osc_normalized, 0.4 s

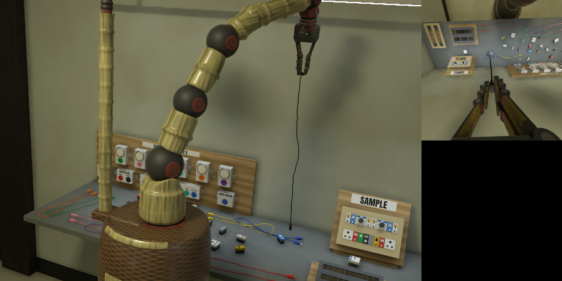R 559 -341 836, 24 1 -97, 0 100 1, 11. Base. Camera -1087 -558 968, 91 32 -27, 35 -93 8

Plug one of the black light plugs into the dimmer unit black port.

[-0.002, -0.006, 0.000, 0.004, 0.000, 0.000, 1.00, 0.002, 0.264, 0.000]
